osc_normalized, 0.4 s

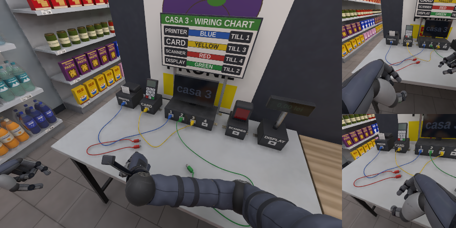R 461 87 122, 31 57 -76, 86 -51 -4, 16, tips 15 25 124, 15 69 125, 6 43 74, -10 40 66, -21 39 60. L 443 330 177, -3 -65 -76, -98 17 -11, 13, tips 14 -27 124, 15 -67 125, 7 -44 74, -10 -40 66, -21 -39 59. Base. Head -12 40. Camera 134 -17 632, 75 -16 -64, -21 -98 0

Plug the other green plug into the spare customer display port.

[0.000, 0.000, 0.000, 0.000, 0.000, 0.000, 0.67, 0.000, 0.000, 0.000, 0.000, 0.000, 0.000, 0.000, 0.000, 0.000, 0.000, 0.000, 0.000, 0.000, 0.000, 0.000, 0.000, 0.000, 0.000, 0.000, 0.000, 0.000, 0.72, 0.000, 0.000, 0.000, 0.000, 0.000, 0.000, 0.000, 0.000, 0.000, 0.000, 0.000, 0.000, 0.000, 0.000, 0.000, 0.000, 0.000, -0.388, 0.000, 0.000]
